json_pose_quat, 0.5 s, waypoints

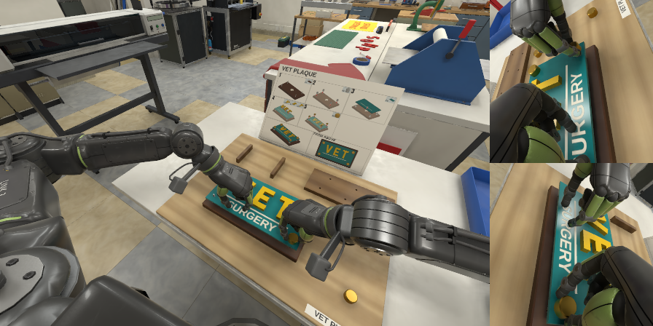R 338 15 73, 1 0 -100, 49 87 1, 3, tips 3 33 124, 27 57 125, 6 44 69, -10 42 62, -21 41 56. L 364 175 71, 1 -1 -100, -19 98 -1, 17, tips 15 -24 124, 15 -69 125, 6 -43 74, -10 -40 66, -21 -39 59. Base. Camera 94 33 530, 65 29 -70, 40 -92 0
{"right": {"position": [0.338, 0.015, 0.073], "rotation": [0.003, 0.251, 0.968, 0.003], "gripper": 0.003, "thumb": [0.003, 0.033, 0.124], "index": [0.027, 0.057, 0.125], "middle": [0.006, 0.044, 0.069], "ring": [-0.010, 0.042, 0.062], "little": [-0.021, 0.041, 0.056]}, "left": {"position": [0.364, 0.175, 0.071], "rotation": [0.006, -0.095, 0.995, -0.003], "gripper": 0.017, "thumb": [0.015, -0.024, 0.124], "index": [0.015, -0.069, 0.125], "middle": [0.006, -0.043, 0.074], "ring": [-0.010, -0.040, 0.066], "little": [-0.021, -0.039, 0.059]}, "base": [0.000, 0.000, 0.000]}

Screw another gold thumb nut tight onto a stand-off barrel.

{"right": {"position": [0.339, 0.016, 0.073], "gripper": 0.000, "thumb": [0.017, 0.039, 0.122], "index": [0.018, 0.052, 0.123], "middle": [0.006, 0.044, 0.067], "little": [-0.021, 0.041, 0.055]}, "left": {"position": [0.362, 0.177, 0.058], "rotation": [-0.002, -0.094, 0.996, 0.003], "gripper": 0.031, "thumb": [0.015, -0.017, 0.125], "index": [0.014, -0.081, 0.126], "middle": [0.006, -0.043, 0.075]}, "base": [0.000, 0.000, 0.001]}
